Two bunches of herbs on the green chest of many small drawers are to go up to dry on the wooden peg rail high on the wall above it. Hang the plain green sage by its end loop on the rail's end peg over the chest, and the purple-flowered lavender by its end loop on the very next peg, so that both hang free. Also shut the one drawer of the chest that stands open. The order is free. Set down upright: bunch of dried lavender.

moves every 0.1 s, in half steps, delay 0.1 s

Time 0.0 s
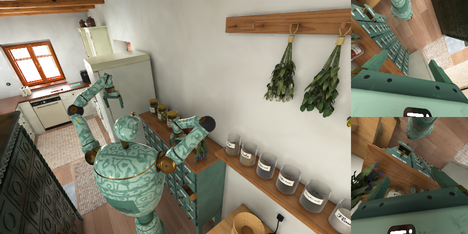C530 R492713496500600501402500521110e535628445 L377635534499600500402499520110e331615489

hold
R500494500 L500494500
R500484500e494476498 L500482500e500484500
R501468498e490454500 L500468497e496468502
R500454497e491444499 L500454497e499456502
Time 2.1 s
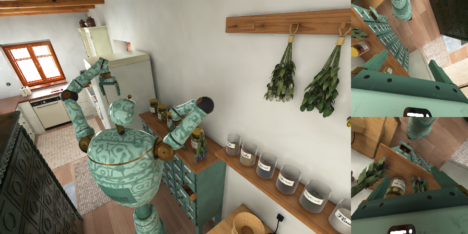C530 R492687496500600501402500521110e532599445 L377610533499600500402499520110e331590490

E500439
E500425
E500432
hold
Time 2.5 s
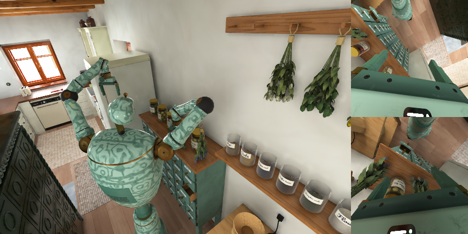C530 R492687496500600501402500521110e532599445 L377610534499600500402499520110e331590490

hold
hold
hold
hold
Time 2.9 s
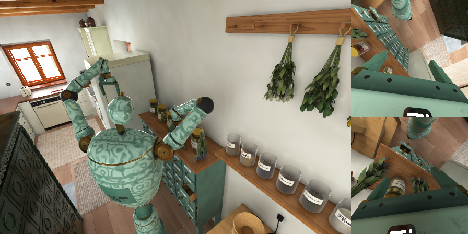C530 R492687496500600501402500521110e532599445 L377610533499600500402499520110e331590490

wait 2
R491486496500506510497e519518487
R483472493499512519500e538534475
R483462490498516526495e543540464
R484460488499518529492
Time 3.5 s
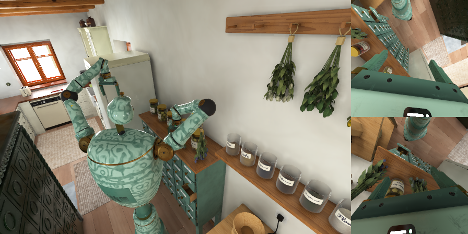C530 R490684495494600501403494525107e536602442 L377610534499600500402499520110e331590490

R486460485499520532500
R487460483499520532496
R490462483498520533500
R496464482497520532496
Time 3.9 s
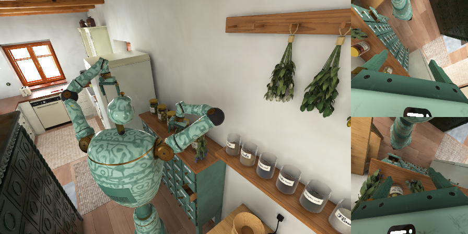C530 R488676492472596503412473538095e544611432 L377610533499600500402499520110e331590490

R501466481498520530500
R505468479498520530497
R508470479498520530500
R511472478498520530496
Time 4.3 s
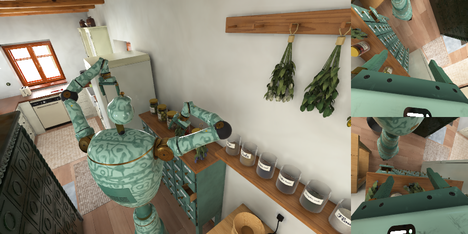C530 R488668488449585508429452552088e552631419 L377610534499600500402499520110e331590490

R511476478498520530500
R512478479498520530497
R517480480498520530500e491664516
R520482480496522529496
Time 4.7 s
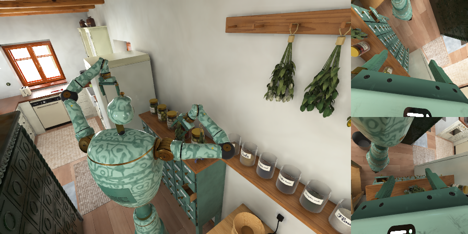C530 R490663484434573516448440561081e555658419 L377610533499600500402499520110e331590490

R524486478495522531500
R524488478495520531500
R526490477498520530500
R528492478498522530500
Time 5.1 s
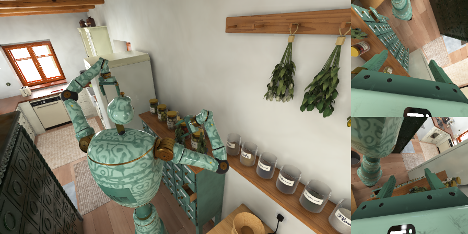C530 R495660479421556526474432569077e549683419 L377610534499600500402499520110e331590490

R528494481496522529500
R530496482496520529500
R532496483498520530500
R532498483498520530500
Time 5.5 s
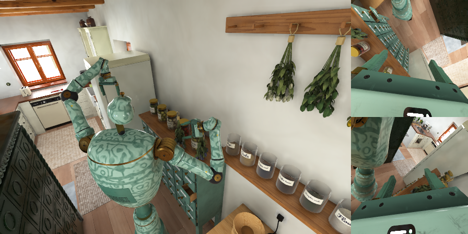C530 R501658475415538538500430572077e540698415 L377610533499600500402499520110e331590490

R533502485497520532500
R534504487497520532500
R535506489498520530500
R534506490496520529500
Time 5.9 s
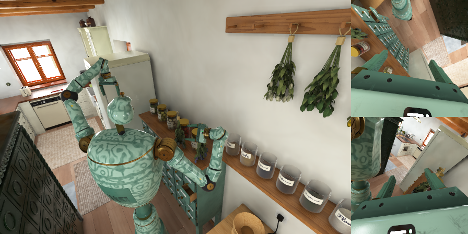C530 R508659472415518550528435571077e530708412 L377610533499600500402499520110e331590490

R535508493498520530500
R535510496498520530500
R536512499497520532500
R536512501497520532500
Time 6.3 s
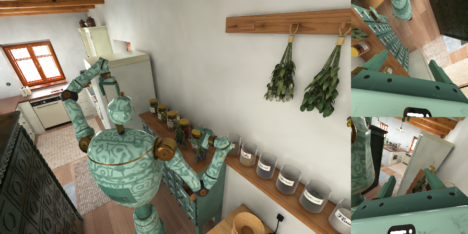C530 R516660470421501562552445566077e521716410 L377610533499600500402499520110e331590490

R534514505497520532500
R534514507497518532500
R533514512497518532500
R533514516497520532500e459524522
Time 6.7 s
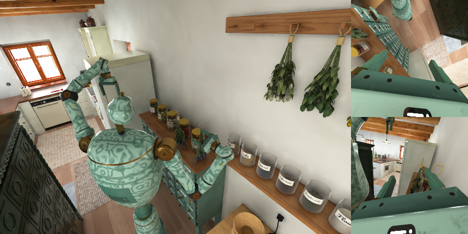C530 R524664471433485573572462558077e512721410 L377610533499600500402499520110e331590490

R531514522497520532500
R527512527497518532500
R525512533497518532500
R521510535496516529500
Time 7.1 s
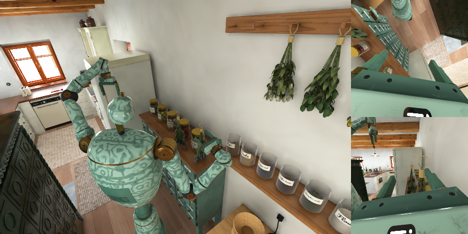C530 R531667476451471582587485547077e501727416 L377610533499600500402499520110e331590490

R515506531496512522500
R509502521498508516500
R506500512
R503500502500502503500
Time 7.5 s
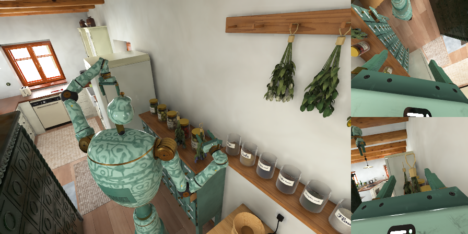C530 R534668482462466586592499540077e497728420 L377610534499600500402499520110e331590490

hold
hold
R494496523500500500484
R487492545500500500473
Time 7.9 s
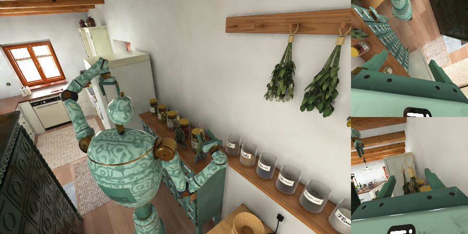C530 R534668482463466586592500540077e497729420 L377610533499600500402499520110e331590490

R485490551e499502536
R487492542
R492494524
R498498506
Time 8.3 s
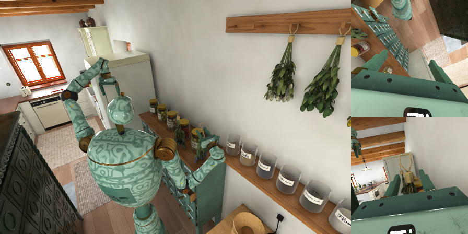C530 R532667492463466586592500540050e497729427 L377610534499600500402499520110e331590490

hold
R500500497500500500460
R500500500500500500460
R500500500500500500460
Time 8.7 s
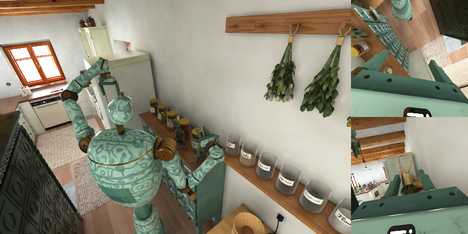C530 R531667493463466586592500540050e497729427 L377610533499600500402499520110e331590490

hold
hold
R498498499500500500460
R500500500500500500490
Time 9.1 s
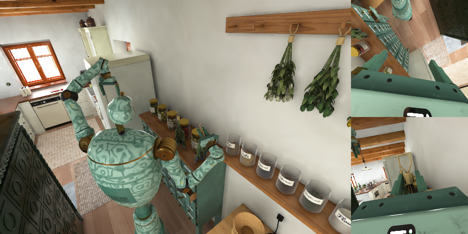C530 R531667493463466586592500540023e497729427 L377610534499600500402499520110e331590490

R500500500500500500490
R500500500500500500490
hold
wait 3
R502466497498502499500
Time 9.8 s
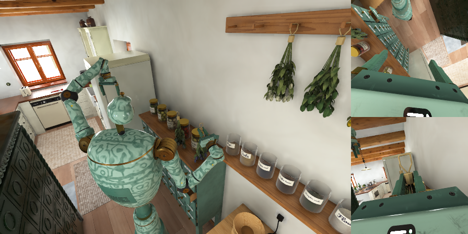C530 R531667493463466586592500539022e497729427 L377610533499600500402499520110e331590490

R505430494
R511404485500506500500e561478529
R516396477502512501500e567472534
R522392474502516501500e576464528
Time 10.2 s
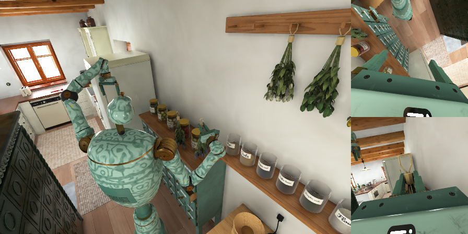C530 R533654491465467587593500538022e505726430 L377610533499600500402499520110e331590490

R524392473502518501500e584454521
R527392473503520500500e587444513
R530392475503522500500e587436506
R534394477500526500500e586426498
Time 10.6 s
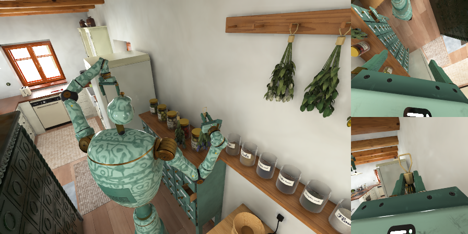C530 R539628485478467592597500524022e528713434 L377610533499600500402499520110e331590490

R538394478500528500500
R540392479503530500500
R541394480503532500500
R545394483502534501500
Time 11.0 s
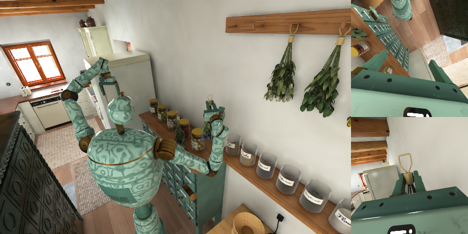C530 R546609481493467594600500507022e541699432 L377610533499600500402499520110e331590490

R546394484502536501500
R548394485501538498500
R549396486501538498500
R551396488502538501500
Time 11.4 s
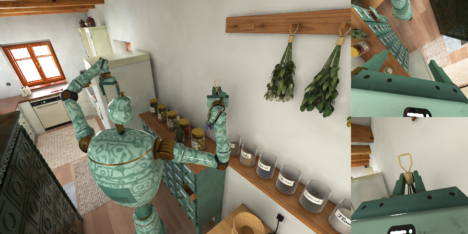C530 R556583477520466592598500478022e554671422 L377610533499600500402499520110e331590490

R554396487502538501500
R555398488500538500500
R555400488500538500500
R557398487500538500500
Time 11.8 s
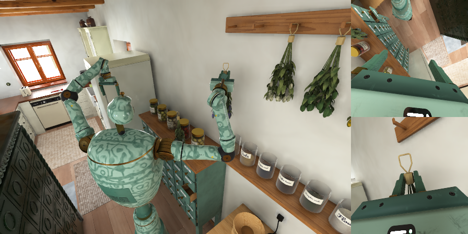C530 R566564475541466585590500456022e555653415 L377610533499600500402499520110e331590490

R555398485500536500500
R555398485501534498500
R553402484501532498500
R549410484500528500500
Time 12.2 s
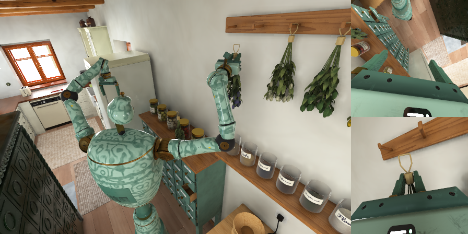C530 R579539472563466570574500433022e548623409 L377610533499600500402499520110e331590490

R542424486500524500500
R531446491500516500500
R521468495500510500500
R511486498
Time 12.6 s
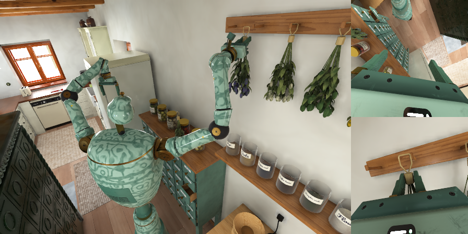C530 R586525469572466561565500424022e542612410 L377610533499600500402499520110e331590490

hold
hold
R501500498
R503498500
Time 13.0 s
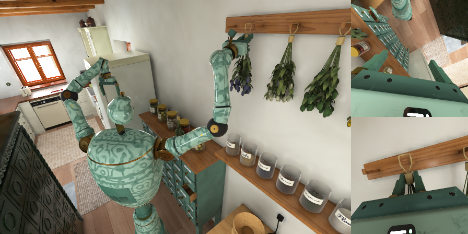C530 R587524469573466559563500422022e541610411 L377610533499600500402499520110e331590490

R516496502
R530496507
R535496513
R533498516
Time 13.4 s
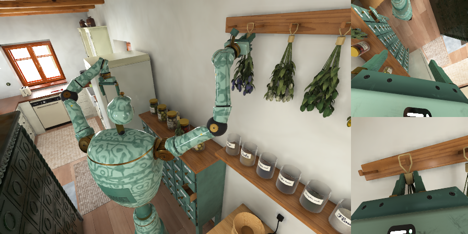C530 R590523469573466559563500422022e541609412 L377610533499600500402499520110e331590490

R529500518
R529500518
R526502519
R524504515e505502521
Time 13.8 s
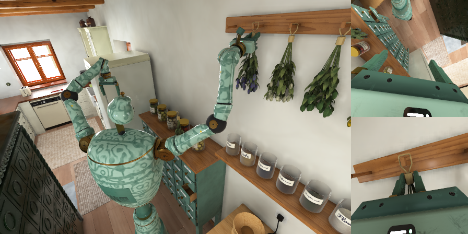C530 R597523473573466559563500422022e540607415 L377610533499600500402499520110e331590490

R519510511
R516516509
R509512504
hold
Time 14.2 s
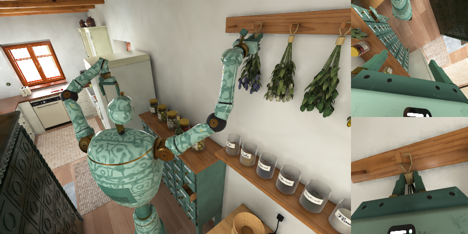C530 R602525476573466559563500422022e541609418 L377610534499600500402499520110e331590490

hold
hold
hold
hold
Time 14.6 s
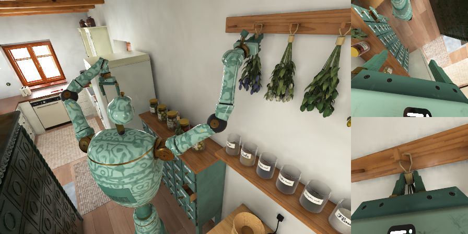C530 R602526476573466559563500422022e542609418 L377610533499600500402499520110e331590490

R500498500500500500532
hold
hold
R498500499
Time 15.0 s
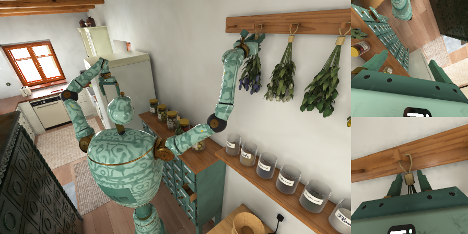C530 R602526477573466559563500422054e542609418 L377610533499600500402499520110e331590490

R487506491
R467514474
R459520468499500494500
R466516475497500488500
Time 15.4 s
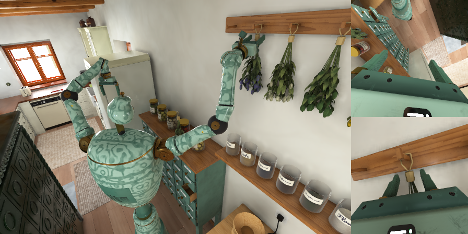C530 R597528473573466559563500422054e544614414 L377610534499600500402499520110e331590490

R475516490495500479500
R476518502495498469500
R473522507496496465500
R468526507498494462500
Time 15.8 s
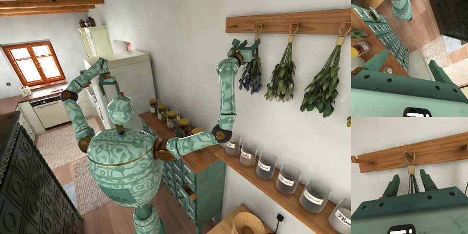C530 R591532471566455561562486423054e549625412 L377610533499600500402499520110e331590490

R462528502501492461503
R458532500504490461500
R454534496508488461504
R451536496511486464500
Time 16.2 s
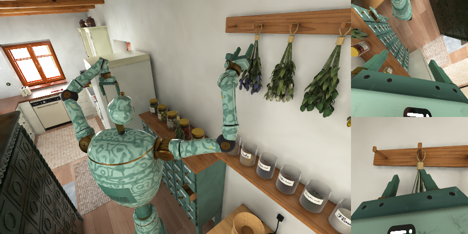C530 R585537472550441563560472425057e553638412 L377610533499600500402499520110e331590490

R447538499513486465504
R447540499516486465500
R444544496519484467505
R441546497522484469500
